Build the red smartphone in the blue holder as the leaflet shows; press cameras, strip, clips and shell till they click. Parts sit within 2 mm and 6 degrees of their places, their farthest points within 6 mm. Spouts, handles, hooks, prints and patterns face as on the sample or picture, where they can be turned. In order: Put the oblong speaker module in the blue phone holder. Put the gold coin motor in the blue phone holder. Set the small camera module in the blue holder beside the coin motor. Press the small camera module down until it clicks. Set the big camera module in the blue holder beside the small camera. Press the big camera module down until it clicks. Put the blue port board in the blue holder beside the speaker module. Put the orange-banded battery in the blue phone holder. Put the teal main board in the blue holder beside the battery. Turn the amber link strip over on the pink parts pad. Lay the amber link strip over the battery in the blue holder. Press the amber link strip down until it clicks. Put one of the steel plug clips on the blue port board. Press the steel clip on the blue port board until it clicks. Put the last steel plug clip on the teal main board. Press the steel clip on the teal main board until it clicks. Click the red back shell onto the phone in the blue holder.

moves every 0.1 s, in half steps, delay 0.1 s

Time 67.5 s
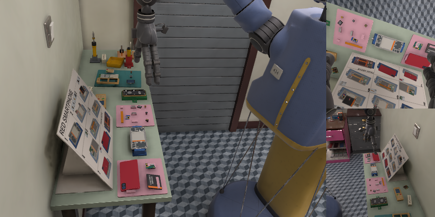C534 R490627488501600500538499407152t500408677i515590678m485590678e523519592

R503498499
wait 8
R504496501500498500500t500501500i500499500m500499500
R501500509500488500500t500509500i500491500m500491500
R498504523500474500500t500512500i500488500m500488500
R494508540500456500500t500511499i500489499m500489499
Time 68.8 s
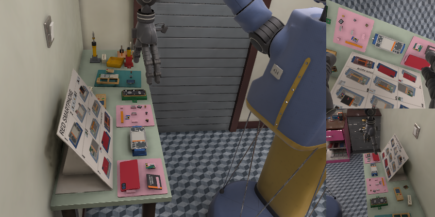C534 R489627490501600500543499410148t500414677i515584679m485584679e523520592

R490510556499440502500t500508499i500490499m500490499e514506548
R487514576499432502500t500507500i500491500m500491500e519510560
R484520590502432501500t500506500i500495500m500495500e519518571
R482522596502432501500t500501500i500499500m500499500e520524573
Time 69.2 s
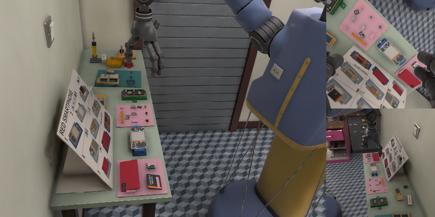C534 R486631504501600499578499438124t500425677i515571678m485571678e526521603

R483522594502432501500t500503502i500493501m500493501e521524571
R486516580501430503500t500499500i500498500m500498500e520520561
R489512564501434503500t500502500i500498500m500498500e517516547
R492508544502448501500t500513500i500491500m500491500e512512530
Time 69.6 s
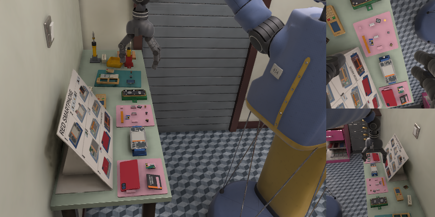C534 R482636523500600499599500484118t500427678i515567678m485567678e531526618

R496506528502466501500t500502500i500501500m500501500e506510519
R500502513502482501500
Rt500495499
R503496499
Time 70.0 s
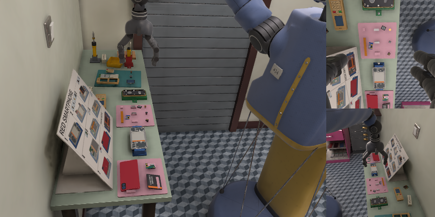C534 R481637528500600499600500507114t500431677i515567679m485567679e533527623

hold
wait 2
R504496499
R505494498
hold
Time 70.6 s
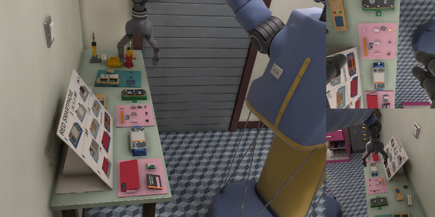C534 R481637528500600500600500506116t500430677i515568678m485568678e533527623

hold
hold
R504508501500492500500t500509500i500494500m500494500
R503520503500482500500t500514500i500489500m500489500
R504536506500468500500i500489500m500489500e479542518
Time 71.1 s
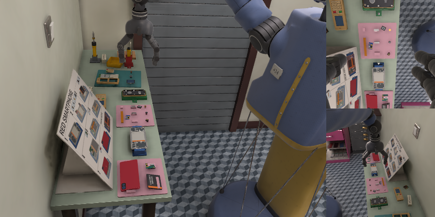C534 R482637528500600500600500508114t500431677i515567678m485567678e533527623

R504548508500454500500i500489500m500489500e473554522
R502566511500446500500t500503500i500489500m500489500e473550520
R504578512499442502500t500503500i500489498m500489498e477546517
R505586515499442502500t500505500i500488493m500488493e470570525
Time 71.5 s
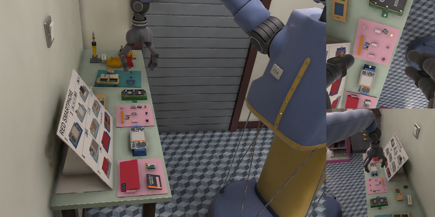C534 R482648530501600500592500539088t500443677i515553678m485553678e528535626

R505590515500444500500t500508500i500488487m500488487e468576524
R503594516500444500500t500511493i500487484m500487484e473562520
R503594516499442502500t500512489i500489489m500489489e479548511
R505588515499442502500t500512485i500490494m500490494
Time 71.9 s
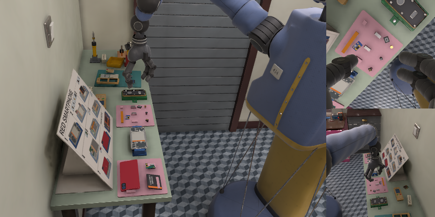C534 R482669534501600500567500574063t500452675i515537666m485537666e522548629

R506584513499442502500t500512487i500491498m500491498e478568520
R504572512499446502500i500488499m500488499e479588529
R502558511499448502500t500506497i500495500m500495500e484580526
R502542507499458502500t500504500i500495500m500495500e489556517
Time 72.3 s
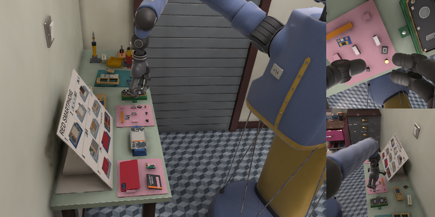C534 R482687537500600500531500595035t500467659i515525660m485525660e517561632

R503528503500474500500t500504500i500497500m500497500e493538512
R504514499500488500500t500504500
R503502499t500507500
hold
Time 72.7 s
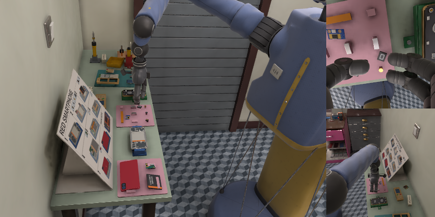C534 R482695539500600500509500600025t500472658i515519660m485520660e515569634

Rt500505500
Rt500501500i500499500m500499500
R503506499t500499500i500499500m500499500
R503516499t500502499i500498499m500498499
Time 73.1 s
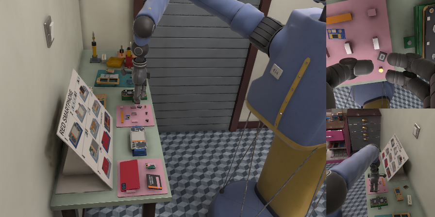C534 R482695539500600499509501600019t500478658i515519660m485519660e516569634

R502530501t500502500i500501500m500501500e493532508
R504540501e491552514
R504538501e492544510
R502528501
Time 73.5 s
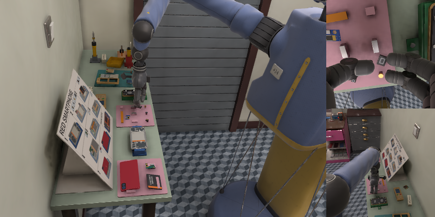C534 R483701539500600499509500600017t500479658i515519660m485519660e514575634

R503514499
hold
hold
hold
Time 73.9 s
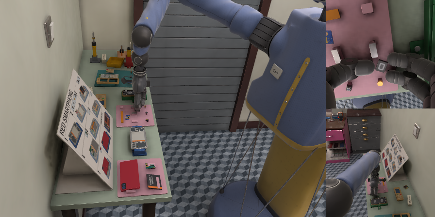C534 R483706539500600500509500600017t500479658i515519660m485519660e513578634

Rt500502500i500498500m500498500
Rt500505500i500495500m500495500
hold
Rt500504500i500495500m500495500
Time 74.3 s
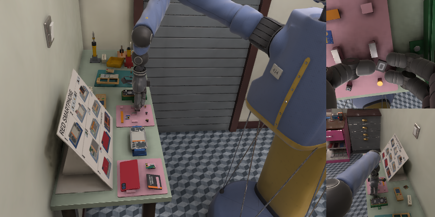C534 R483706539500600499509501600012t500482658i515516660m485516660e513578634

Rt500503500i500495500m500495500
Rt500498500i500495500m500501500
Ri500495500m500500499
Ri500495500
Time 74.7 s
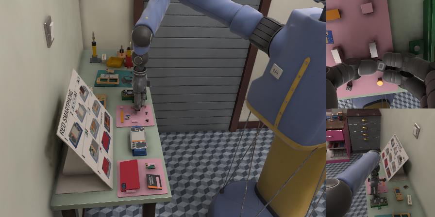C534 R483705539500600499509501600007t500483659i515511660m485515661e513578634

Rt500503499i500500499m500497499
Rt500502500i500499500m500499500
Rt500506500i500499500m500495500
Rt500501499i500499500m500499499
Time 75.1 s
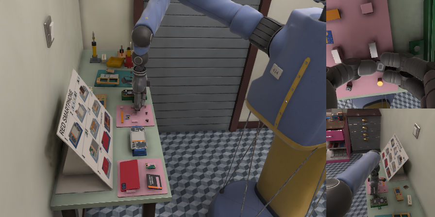C534 R483705539500600499509501600006t500483659i515508659m485515660e513578634

Rt500501499m500498499
Rt500501498m500498498
Rt500503499i500498500m500497499
hold
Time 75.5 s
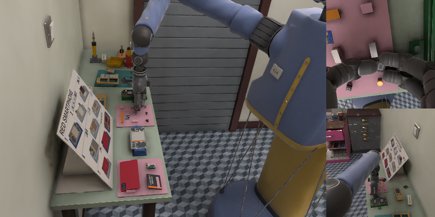C534 R483705539500600499509501600005t500484659i515507659m485515660e513578634

hold
R503486499
R503474499
R502458494500508500500
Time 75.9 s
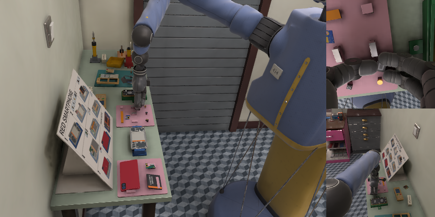C534 R483704539500600499509501600004t500484659i515506659m485515661e513578634

R502448484500518500500
R501452456500534500500
R497464427501546498500e467474443
R495478404501554498500e456474418
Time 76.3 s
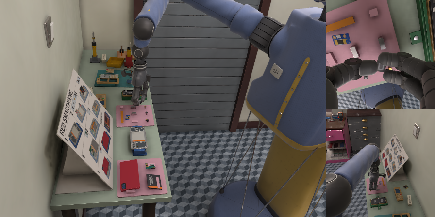C534 R482695533500600499528501596004t500484659i515506659m485515661e513574632

R495490392501556498500e450484405
R498498389500556500500e450494403
R495498392500556500500e456496405
R497498399498558499500e463502410
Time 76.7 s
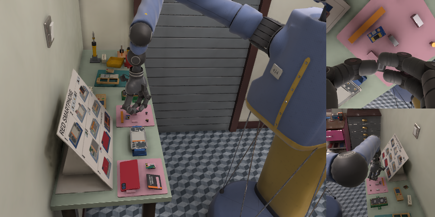C534 R481693510501600500564500577004t500484659i515506659m485515661e502569612

R496500407498558499500
R498506423500556500500
R500514442500552500500
R502520467500540500500
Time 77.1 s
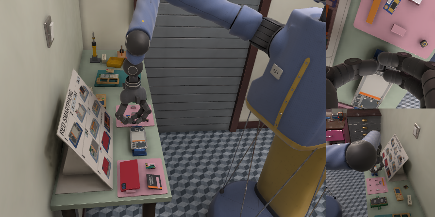C534 R479695492501600500590499543004t500484659i515506659m485515661e495570593

R502520488498524499500
R501512498497512501500
R500502500499504502500
R503496499
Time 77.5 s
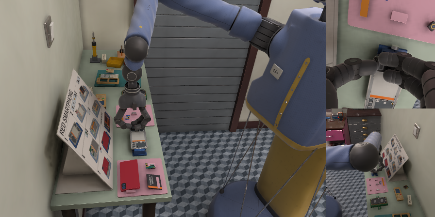C534 R479699489501600499596499528004t500484659i515506659m485515661e493574589

hold
hold
R503500497
R504500495t500501499m500496497
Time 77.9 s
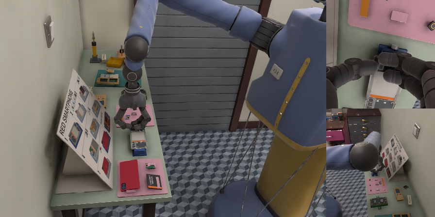C534 R479699489501600499596499528004t500484659i515506659m485515661e493573589

R503500497
R503500499
R503502499
R503502499
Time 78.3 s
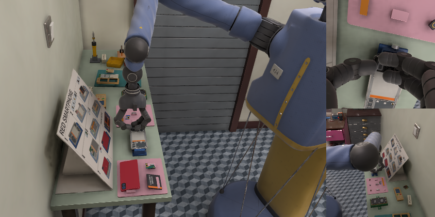C534 R479699488501600499596499528004t500483659i515506659m485514660e492574588

R503502499
R503502499
R503504499
R503496499
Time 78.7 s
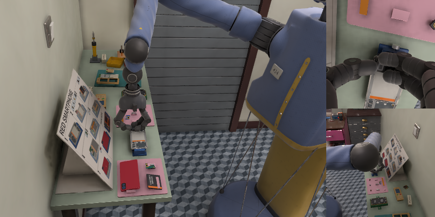C534 R479700488501600499596499528004t500484659i515506659m485515660e492574588

hold
hold
hold
hold
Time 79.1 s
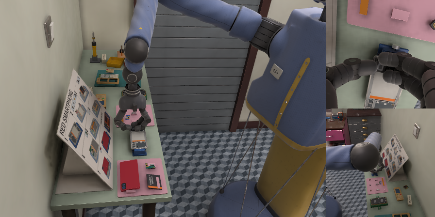C534 R479700488501600499596499528004t500483659i515506659m485515660e492574588

hold
R502498501501498503500
R504498501506496507500
R504496501507496509500
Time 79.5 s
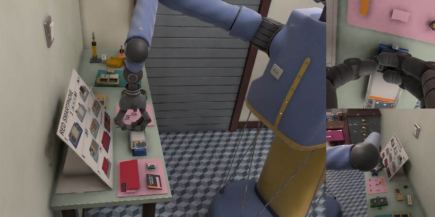C534 R479700489500600500596500529004t500483659i515506659m485515660e492574588

R503496499
hold
R502498501
R503500499
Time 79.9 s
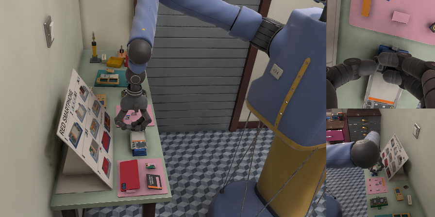C534 R479700489497600503595502531004t500483659i515506659m485514660e492573585

R503502499
R503498499
hold
hold
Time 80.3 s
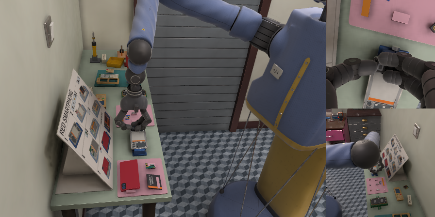C534 R479700489497600503595502531004t500483659i515506659m485514660e492573585

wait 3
Rt500503499m500497500
Rt500501500m500499500
Rt500499500m500501500
R503498499t500498500i500502500m500502500
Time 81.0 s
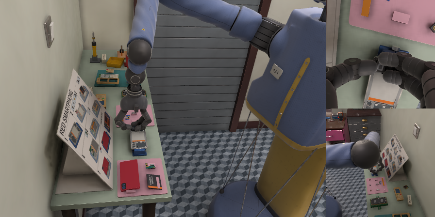C534 R479700489497600503595502531004t500483659i515506659m485514660e492573585

Rt500496500i500504500m500504500
Rt500495500i500505500m500505500
Ri500504500m500505500
Rt500496500m500504500
